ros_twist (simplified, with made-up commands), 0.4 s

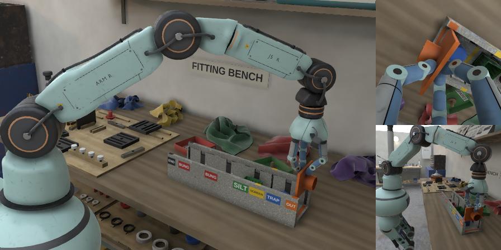R 441 -476 149, 0 -3 -100, 2 100 -3, 1, tips 0 -11 146, 7 5 144, -4 5 146. Base. Camera -448 -728 616, 76 54 -37, 59 -81 2

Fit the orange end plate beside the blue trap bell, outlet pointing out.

twist: {linear: {x: 0.000, y: -0.001, z: -0.046}, angular: {x: 0.00, y: 0.00, z: 0.02}}
gripper: {position: 0.013}
thumb: {thumb_x: 0.000, thumb_y: 0.002, thumb_z: -0.003}
index: {index_x: 0.000, index_y: 0.000, index_z: 0.000}
middle: {middle_x: -0.003, middle_y: 0.000, middle_z: 0.003}
cmd_vel: {linear: {x: 0.000, y: 0.000}, angular: {z: 0.000}}
